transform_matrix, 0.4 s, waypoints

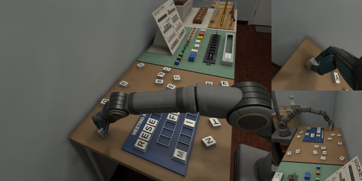R 669 106 37, 0 0 -100, 98 -20 0, 11, tips 14 27 104, 14 52 104, 3 51 104. Base. Camera 360 379 556, 37 -67 -65, -90 -43 -6
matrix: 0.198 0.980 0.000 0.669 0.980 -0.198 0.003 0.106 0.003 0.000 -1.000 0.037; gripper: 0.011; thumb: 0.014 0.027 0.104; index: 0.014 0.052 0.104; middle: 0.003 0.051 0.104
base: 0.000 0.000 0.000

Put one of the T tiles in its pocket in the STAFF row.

matrix: 0.127 0.992 0.000 0.636 0.992 -0.127 0.002 0.057 0.002 0.000 -1.000 0.071; gripper: 0.000; thumb: 0.018 0.060 0.087; index: 0.017 0.033 0.096; middle: 0.004 0.040 0.099
